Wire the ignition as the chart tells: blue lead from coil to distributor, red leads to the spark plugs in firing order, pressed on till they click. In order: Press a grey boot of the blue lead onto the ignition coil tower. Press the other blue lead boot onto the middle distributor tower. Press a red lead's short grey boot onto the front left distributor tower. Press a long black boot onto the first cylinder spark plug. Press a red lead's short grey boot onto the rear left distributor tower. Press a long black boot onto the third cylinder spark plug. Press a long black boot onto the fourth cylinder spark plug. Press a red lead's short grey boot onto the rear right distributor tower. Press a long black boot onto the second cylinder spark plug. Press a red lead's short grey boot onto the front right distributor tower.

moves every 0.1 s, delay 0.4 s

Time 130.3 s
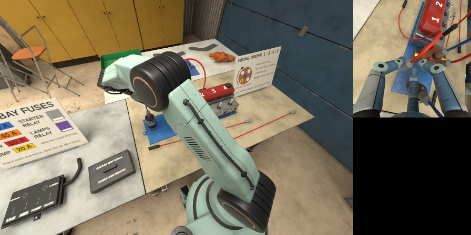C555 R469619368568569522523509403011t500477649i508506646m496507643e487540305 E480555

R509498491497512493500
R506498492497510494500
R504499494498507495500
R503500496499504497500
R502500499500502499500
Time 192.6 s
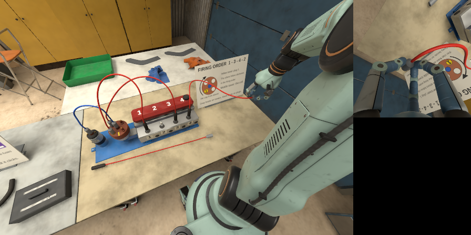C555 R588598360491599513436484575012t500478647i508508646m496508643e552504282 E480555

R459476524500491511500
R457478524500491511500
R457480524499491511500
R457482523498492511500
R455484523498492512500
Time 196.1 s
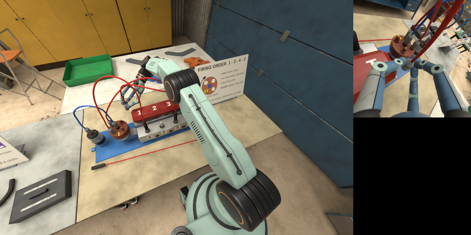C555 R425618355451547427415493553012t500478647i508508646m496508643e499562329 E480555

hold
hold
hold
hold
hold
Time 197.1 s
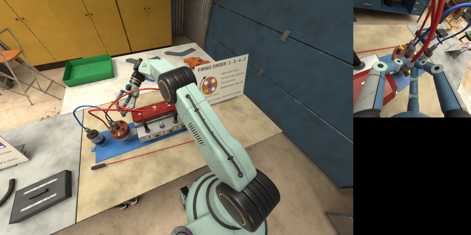C555 R424618348457549424413500550012t500478647i508508646m496508643e497559327 E480555

hold
R496500494501502499500
R491501488502504498500
R489501485503505498500
R490501485503505498500
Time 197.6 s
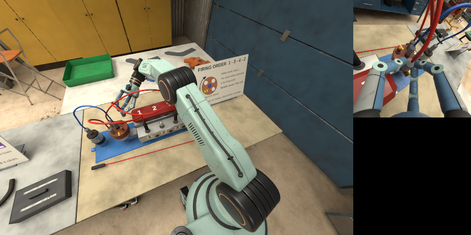C555 R424618348457549424413500550012t500478647i508508646m496508643e497559327 E480555

R495503491502504498500
R499506497501503499500
R500508500500503500500
R500508500
R500509500500502500500
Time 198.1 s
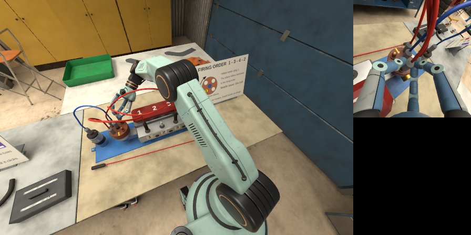C555 R419619341452553430418501557012t500478647i508508646m496508643e496550322 E480555

R500510500500503500500
R500509500
R499510500500499500500
R498509500500493500500
R497509499501487499500
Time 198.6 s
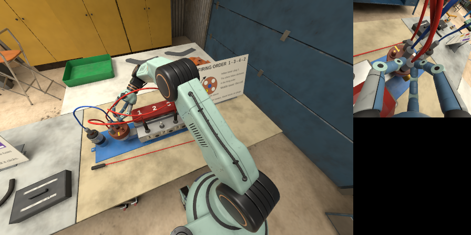C555 R419623341449553432420501560012t500478647i508508646m497508643e496549322 E480555

R496509499501484499500
R496508499500486500500
R498507499500498500500
R500507499500510500500
R500507499500515500500
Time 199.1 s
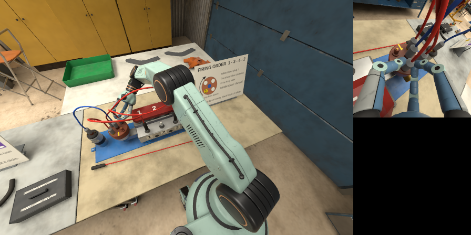C555 R419626341461553425412501547012t500478647i509508646m498508642e492559324 E480555

R500507499501514500500
R498506499501503500500
R496506500501492500500
R496506500501492500500
hold
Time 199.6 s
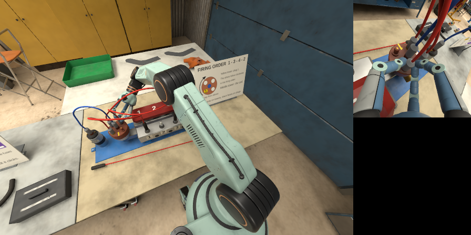C555 R419626341452553430418502558012t500479647i510508646m499508642e495553323 E480555

hold
R499501499
R499496500
R499496500
hold
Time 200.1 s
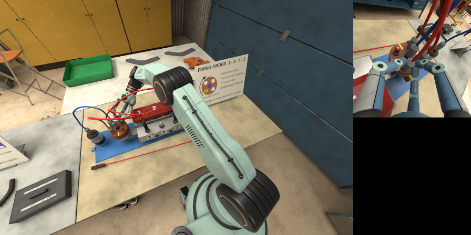C555 R419626341458553427414501551012t500478647i510508646m499508642e493557324 E480555

R500497500
R500497500500500500500
hold
Rt500505497i502501500m498499499
Rt500485499i504502500m490506501
Rt500488497i505502500m492505500
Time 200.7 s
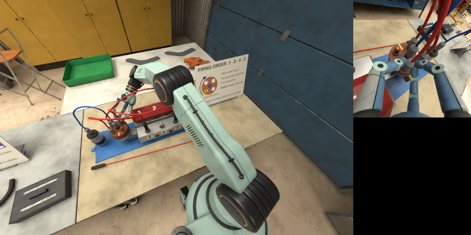C555 R419626341458554427414501551012t500478647i508508646m497508643e494556323 E480555

Rt500488496i502501500m491506500
Rt500491500i500499501m496500503
Rt500496502i499497501m499496503
Rt500500503m502494503
Ri500498500m502495501
hold
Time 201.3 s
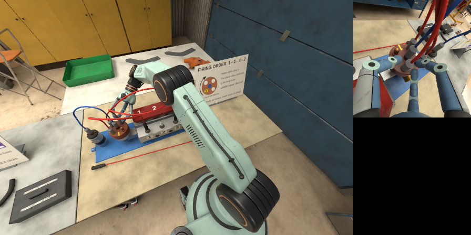C555 R419625341458554427414501551029t500465644i512510646m488513643e494556323 E480555

hold
Rm501497501
Rm501496501
Rm501495501
R500499501m501495499
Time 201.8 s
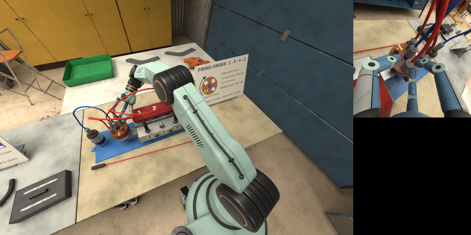C555 R419625341458554427414501551027t500464647i512507646m488508647e494556323 E480555

R500492508m501495498
R500485516m501495496
R499479525501500501500m500500498
R495477528502500502500m499503500
R486479528507501504500m499504502
R477483524513503507500
R473482518515502509500
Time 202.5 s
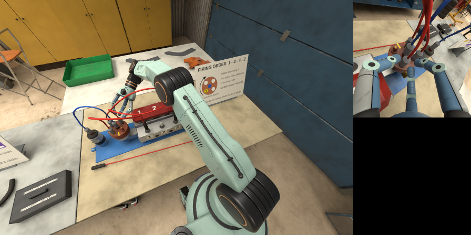C555 R419619348458554427414500551024t500464647i512507646m490502645e494560326 E480555

R472479513516501509500
R473478507516499509500
R476476502517497509500
R480476497516495507500
R483477493515492506500
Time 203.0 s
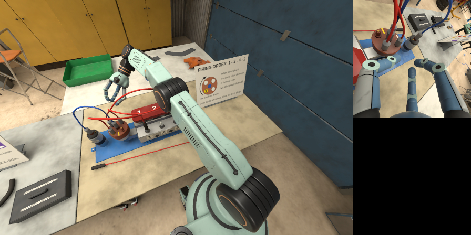C555 R407608360449563441416479550026t500464647i512507646m488506647e490571327 E480555

R485480491515490506500e492491490
R487483489514490506500e494481489
R489483487513489505500e494485488
R490486486513488504500e493491489
R490486486513487504500e493489488
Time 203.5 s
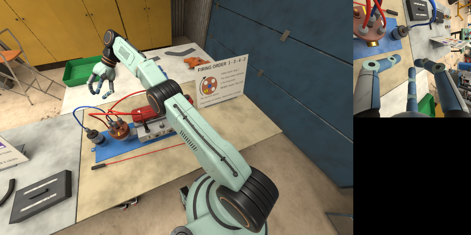C555 R396596359447572455415455528026t500464647i512507646m488506647e486567322 E480555

R491489486512487504500e494489488
R492489484512487504500e495489488
R493490484512486503500e495491488
R493491483512486503500e495489488
R493491485511486503500e496486488
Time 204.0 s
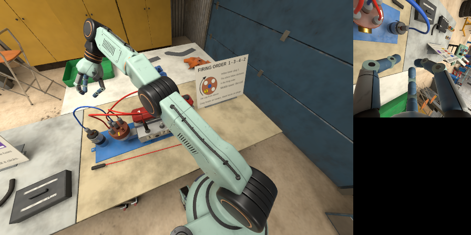C555 R391588351450578462417444496026t500464647i512507646m488506647e482560315 E480555

R494494484511486503500e496489488
R494492484512486503500e497488487
R494495484511486502500e496489487
R494493484511486502500e497487487
R494496485511485502500
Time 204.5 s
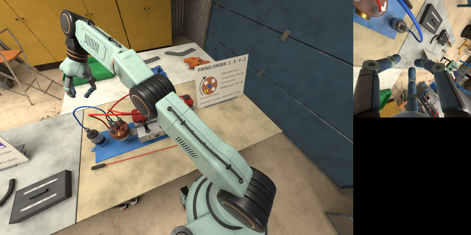C555 R387583342454583467427444461026t500464647i512507646m488506647e480554309 E480555

R495498485511485502500
R496497484511485502500
R496498485511485502500
R497500487511485502500
R497501487511485501500
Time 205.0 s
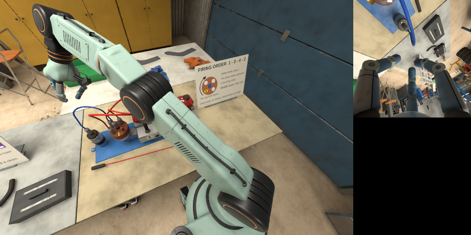C555 R384581334459587473444453432026t500464647i512507646m488506647e478547302 E480555

R498502487510485501500
R498503488510485501500
R499504490510485501500
R500505490510485501500
R501507491511485500500
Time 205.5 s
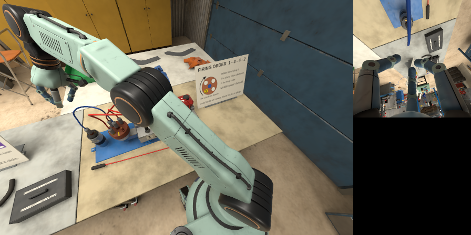C555 R382581326464591481472470409026t500464647i512507646m488506647e479541295 E480555

R501507492511485500500
R501508493510485501500
R502509494509485500500
R503508495509486500500
R502507496508488500500
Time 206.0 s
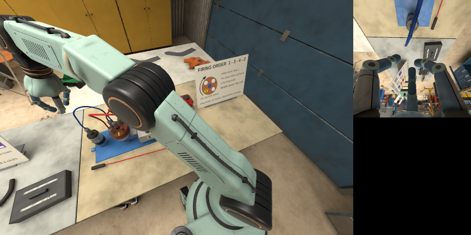C555 R383584321467594489497487401026t500464647i512507646m488506647e480534289 E480555

R502505498507491500500
R501505499505493500500
R501503499503496500500
hold
hold
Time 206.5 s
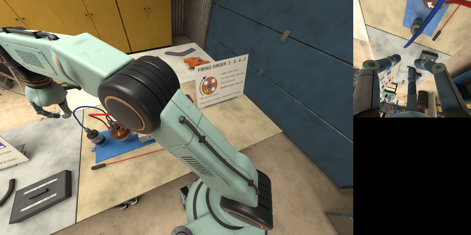C555 R384589319469595496522503402026t500464647i512507646m488506647e483530286 E480555

hold
B495500500
B483500500
B468499500
B455499500
B450498500
